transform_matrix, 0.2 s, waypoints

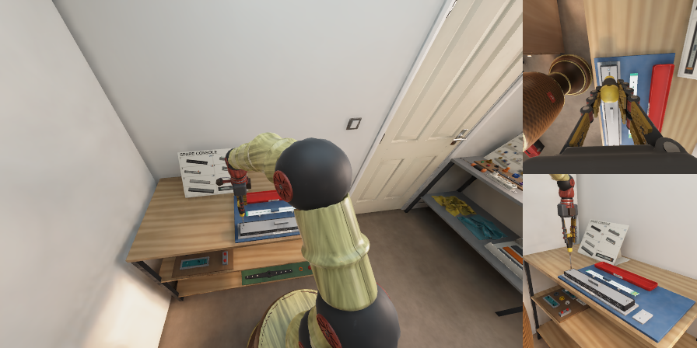R 559 50 234, 0 0 -100, 96 -26 0, 30. Camera 55 161 900, 68 -28 -67, -38 -93 0
matrix: 0.263 0.965 -0.005 0.559 0.965 -0.263 -0.004 0.050 -0.005 -0.003 -1.000 0.234; gripper: 0.030

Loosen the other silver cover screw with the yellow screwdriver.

matrix: 0.251 0.968 -0.002 0.559 0.968 -0.251 0.001 0.055 0.000 -0.002 -1.000 0.230; gripper: 0.000
